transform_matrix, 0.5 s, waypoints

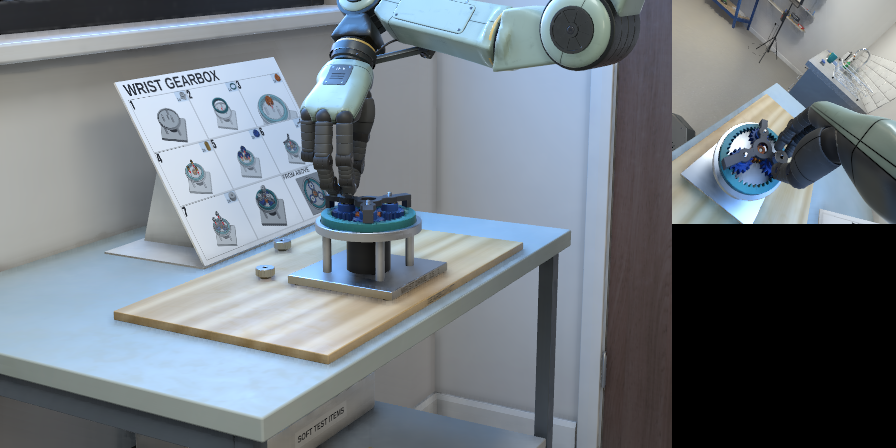R 511 127 144, -1 1 -100, -25 97 1, 19, tips 19 36 149, 31 74 150, 8 75 150, -13 48 80. Camera -422 1288 451, 62 -75 -24, -78 -63 -2
matrix: -0.968 -0.251 -0.010 0.511 -0.251 0.968 0.013 0.127 0.006 0.015 -1.000 0.144; gripper: 0.019; thumb: 0.019 0.036 0.149; index: 0.031 0.074 0.150; middle: 0.008 0.075 0.150; ring: -0.013 0.048 0.080

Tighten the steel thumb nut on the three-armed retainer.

matrix: -0.865 0.501 0.001 0.510 0.501 0.865 0.011 0.127 0.005 0.010 -1.000 0.144; gripper: 0.001; thumb: 0.022 0.058 0.142; index: 0.029 0.065 0.146; middle: 0.008 0.064 0.145; ring: -0.013 0.048 0.073
